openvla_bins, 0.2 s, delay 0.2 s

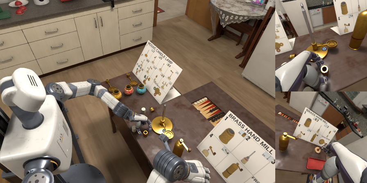R 190 321 708, 0 69 72, 98 -16 15, 96, tips 15 -12 123, 21 106 124, 4 106 125, -13 107 122, -28 104 102. L 44 246 1155, 22 90 37, -87 36 -34, 41, tips 15 -19 124, 24 -75 126, 6 -75 125, -10 -41 66, -22 -39 60. Base. Camera 1044, 0 -69 -72

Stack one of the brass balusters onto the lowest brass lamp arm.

128 128 128 128 128 128 255 128 128 128 128 128 128 128 128 128 128 128 128 128 128 128 128 128 128 128 128 128 67 128 125 128 128 131 128 128 131 128 128 128 128 128 128 128 128 128 128
